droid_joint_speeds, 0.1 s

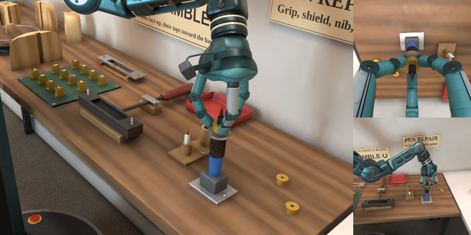R joints 8 31 75 -34 -84 -124, 568 -127 156, -1 0 -100, -39 92 0, 23, tips 0 -20 152, 17 10 152, -16 9 152. Torso joints 771. Base. Camera 621 -767 507, -18 86 -48, 97 23 5

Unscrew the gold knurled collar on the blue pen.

[0.25, -0.25, 0.46, 1.23, 0.62, -2.07, 0.95, 0.000, 0.000, 0.000, 0.000, 0.000, 0.000, 0.000, 0.000, 0.000, 0.000, 0.000, 0.000, 0.00]
